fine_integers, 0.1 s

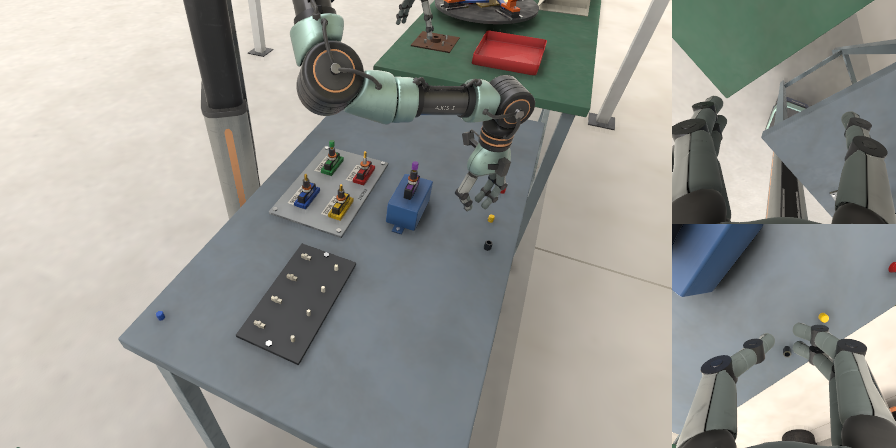R 394 -486 905, 0 1 -100, 97 24 0, 20, tips 0 -19 145, 12 18 146, -12 17 147. L 509 258 994, 0 0 -100, 31 -95 0, 126, tips 0 75 145, 12 -74 147, -12 -74 147. Base. Camera -38 -1091 1512, 15 70 -70, 98 -21 0
39368,-48601,90534,-19342,-24659,-26,1951,0,-1903,14538,1151,1774,14633,-1152,1742,14652,50933,25760,99441,-31012,-5001,-58,12610,0,7512,14546,1152,-7407,14654,-1152,-7407,14654,0,0,0

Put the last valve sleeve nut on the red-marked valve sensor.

40421,-53237,88151,-17925,-25824,41,1962,0,-1870,14538,1152,1747,14630,-1151,1771,14662,50929,25764,99449,-31015,-5001,-49,12610,0,7516,14544,1152,-7410,14652,-1151,-7409,14652,0,-3,-3
